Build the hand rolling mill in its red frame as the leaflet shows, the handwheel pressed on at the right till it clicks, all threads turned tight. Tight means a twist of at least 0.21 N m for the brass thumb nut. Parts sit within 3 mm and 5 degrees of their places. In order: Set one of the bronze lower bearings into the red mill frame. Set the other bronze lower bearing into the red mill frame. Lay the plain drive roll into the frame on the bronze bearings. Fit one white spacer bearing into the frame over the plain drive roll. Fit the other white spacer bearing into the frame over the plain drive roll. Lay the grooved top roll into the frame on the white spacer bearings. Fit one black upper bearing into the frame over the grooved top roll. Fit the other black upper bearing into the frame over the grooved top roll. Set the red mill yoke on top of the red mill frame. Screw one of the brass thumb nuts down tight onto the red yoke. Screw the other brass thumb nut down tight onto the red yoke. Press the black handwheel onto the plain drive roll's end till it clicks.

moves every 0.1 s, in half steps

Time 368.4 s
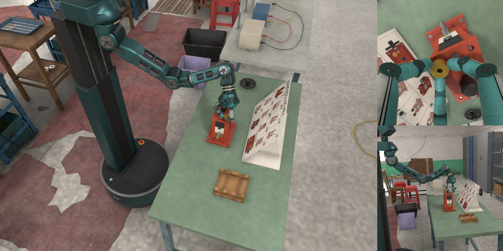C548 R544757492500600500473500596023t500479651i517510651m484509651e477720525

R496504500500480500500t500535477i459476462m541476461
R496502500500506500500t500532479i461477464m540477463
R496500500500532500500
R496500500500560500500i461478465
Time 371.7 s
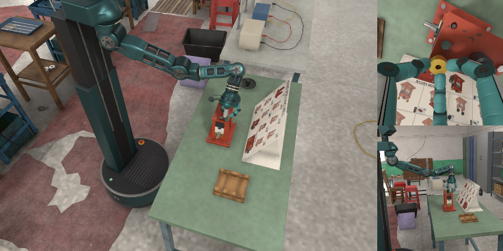C548 R546757493501600500544500590019t500476650i516509650m491505648e486704524

Rt500521490i476485484m517490488
Rt500502499i497498499m502499499
Rt500499500i501500500m499500500
Rt500499500i501501500
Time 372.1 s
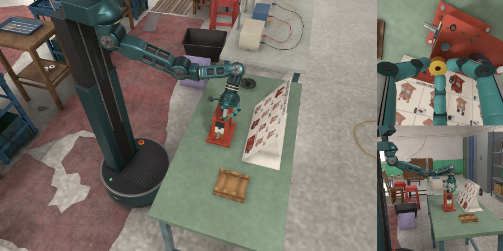C548 R545757493501600500545500589023t500474651i517510651m488507649e486704524

Rt500498500i502501500m501499499
hold
Rt500499500
Rt500501500m505497498
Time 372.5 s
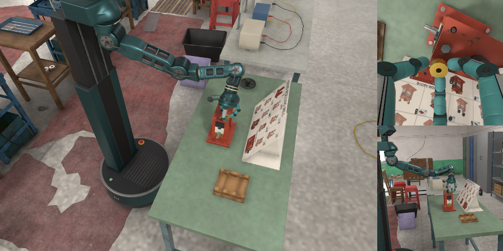C548 R544757493500600500545500589028t500473651i519511651m485509650e485705523

Rt500503500m506496497
Rt500504500
Rm508496496
R488490500t500501500
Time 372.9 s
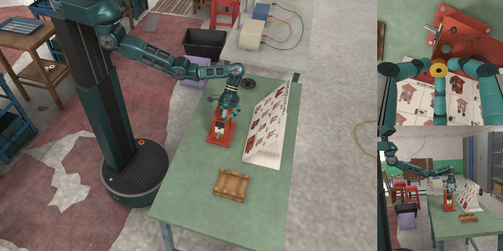C548 R544757493500600500545500589026t500476651i519511651m485509650e486705523

R488470500501498502500m508495496
R493454511500490500500m509495495
R504456537500476500500i501501500m506496496
R515472566500464500500t500498501i504502501m492505503
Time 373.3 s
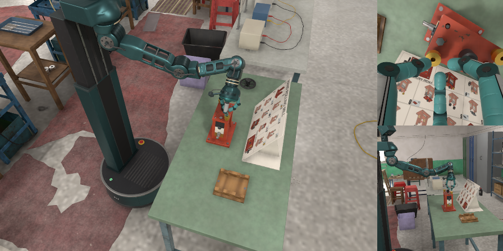C548 R546749497500600500535500594020t500476651i519511651m492504646e486704525

R525484590500454500500t500497501i505503501m486508505
R526498604500448500500t500496501m485509506
R525504609499446498500i503502501
R518508609499446498500m494503502
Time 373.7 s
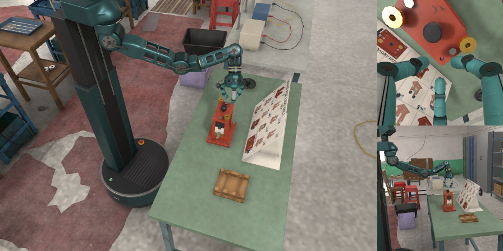C548 R552749519500600500498500600038t500472652i524514652m477513652e486707537

R512510610500446500500
R507514611500446500500
R506518612502446499500
R502520609502448499500
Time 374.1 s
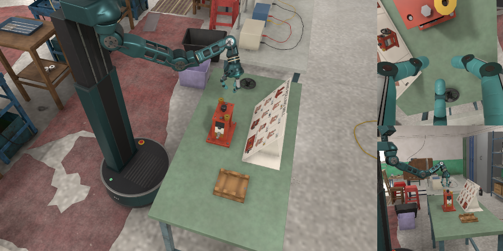C548 R555752543499600500459500591040t500472652i524514652m476514652e483712550

R497520610502448499500
R492522609502446499500
R487524609500446500500
R485526608499448498500
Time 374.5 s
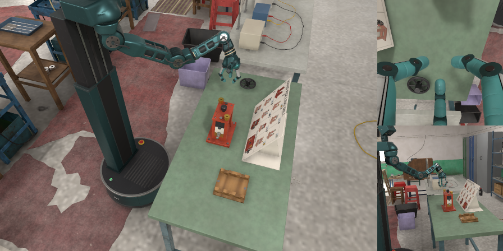C548 R554756563499600500430500571040t500472652i524514652m475514652e479716560

R479528607502448499500
R475532605502446499500
R472534602502446499500
R469536602502446499500
